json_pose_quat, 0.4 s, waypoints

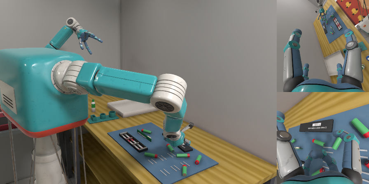R 484 -387 82, 68 31 -67, -61 -28 -74, 67, tips 0 -98 106, 42 0 123, 0 -17 79, -42 0 123. L 459 297 507, 14 -81 -57, -97 0 -25, 126, tips 0 73 123, 73 0 123, 0 -73 123, -73 0 123. Camera -359 -981 619, 67 69 -27, 72 -69 1
{"right": {"position": [0.484, -0.387, 0.082], "rotation": [0.342, -0.768, 0.494, -0.221], "gripper": 0.067, "thumb": [0.000, -0.098, 0.106], "index": [0.042, 0.000, 0.123], "middle": [0.000, -0.017, 0.079], "ring": [-0.042, 0.000, 0.123]}, "left": {"position": [0.459, 0.297, 0.507], "rotation": [0.239, 0.586, -0.667, 0.395], "gripper": 0.126, "thumb": [0.000, 0.073, 0.123], "index": [0.073, 0.000, 0.123], "middle": [0.000, -0.073, 0.123], "ring": [-0.073, 0.000, 0.123]}}

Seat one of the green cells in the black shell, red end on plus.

{"right": {"position": [0.487, -0.412, 0.075], "rotation": [0.375, -0.836, 0.365, -0.166], "thumb": [0.000, -0.098, 0.105], "index": [0.043, 0.000, 0.123], "ring": [-0.043, 0.000, 0.123]}}
